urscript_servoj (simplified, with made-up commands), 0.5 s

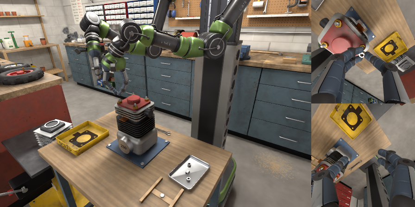R joints 22 15 107 41 -106 121, 535 -335 310, 0 0 -100, -59 -81 0, 70, tips 0 -45 145, 12 43 147, -12 43 146. L joints -34 30 80 9 -70 166, 588 -146 283, 0 0 -100, 67 -74 0, 1, tips 0 10 145, 12 -8 147, -12 -8 146. Torso joints 755. Base. Camera 1027 395 549, -70 -56 -44, -61 79 -4
right: servoj([0.3922, 0.2600, 1.8725, 0.7073, -1.8486, 2.1126])
right: rq_move(113)
right: set_thumb([0.000, -0.045, 0.145])
right: set_index([0.012, 0.043, 0.147])
right: set_middle([-0.012, 0.043, 0.146])
left: servoj([-0.5999, 0.5179, 1.3905, 0.1601, -1.2244, 2.9014])
left: rq_move(253)
left: set_thumb([0.000, 0.010, 0.145])
left: set_index([0.012, -0.008, 0.147])
left: set_middle([-0.012, -0.008, 0.146])
set_torso([0.755])
set_base([0.000, 0.000, 0.0000])

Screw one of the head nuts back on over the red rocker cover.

left: servoj([-0.6056, 0.5121, 1.3664, 0.1233, -1.1882, 2.9543])
left: rq_move(255)
left: set_thumb([0.000, 0.004, 0.142])
left: set_index([0.012, -0.002, 0.145])
left: set_middle([-0.012, -0.003, 0.144])
set_base([0.000, 0.000, -0.0001])
